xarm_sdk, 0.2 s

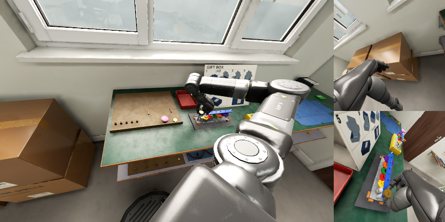R 252 -555 95, 0 0 -100, -72 -69 0, 11, tips 14 29 124, 15 64 125, 7 45 62, -10 43 56, -22 42 51. L 451 241 248, 0 0 -100, -100 0 0, 96, tips 15 12 123, 21 -106 124, 4 -106 125, -13 -107 122, -28 -104 102. Base. Head -46 41. Camera 122 -61 559, 42 -54 -73, -71 -70 10
right.set_servo_cartesian([252.3, -555.1, 95.2, 179.8, 0.2, -46.2])
right.set_gripper_position(94)
right.move_thumb(14.4, 29.1, 124.0)
right.move_index(15.4, 64.3, 125.0)
right.move_middle(6.8, 45.2, 62.2)
right.move_ring(-10.2, 42.9, 55.9)
right.move_little(-22.0, 41.9, 50.6)
left.set_servo_cartesian([451.1, 241.2, 248.0, 179.9, 0.0, -90.0])
left.set_gripper_position(850)
left.move_thumb(15.0, 12.0, 123.1)
left.move_index(21.1, -105.7, 124.2)
left.move_middle(4.0, -106.2, 125.3)
left.move_ring(-12.6, -106.9, 121.5)
left.move_little(-28.2, -104.4, 102.2)
base.move(0.0, 0.0, 0.0)
head.move(-45.7, 41.3)

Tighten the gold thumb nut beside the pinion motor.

right.set_servo_cartesian([252.1, -555.0, 95.3, 179.8, 0.2, -44.2])
right.set_gripper_position(0)
right.move_thumb(15.0, 30.0, 123.6)
right.move_index(15.4, 63.3, 124.5)
right.move_middle(6.7, 44.7, 62.4)
right.move_ring(-10.5, 42.4, 56.2)
right.move_little(-21.4, 41.4, 50.9)
left.set_servo_cartesian([450.9, 241.2, 248.0, 179.9, 0.0, -90.0])
